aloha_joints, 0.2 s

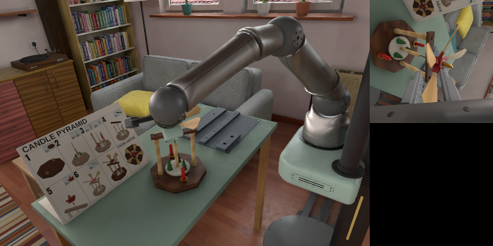R joints -68 42 6 66 -48 98 21, 372 484 282, 56 -54 -63, 58 -29 76, 28. Torso joints 479. Base. Camera -89 950 642, 57 -67 -48, -79 -61 -7
[-1.185, 0.740, 0.101, 1.155, -0.846, 1.708, 0.360, 0.25, 0.479, 0.000, 0.000, 0.000]

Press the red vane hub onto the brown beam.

[-1.086, 0.552, 0.151, 1.361, -0.728, 1.492, 0.443, 0.28, 0.478, 0.000, 0.000, 0.000]
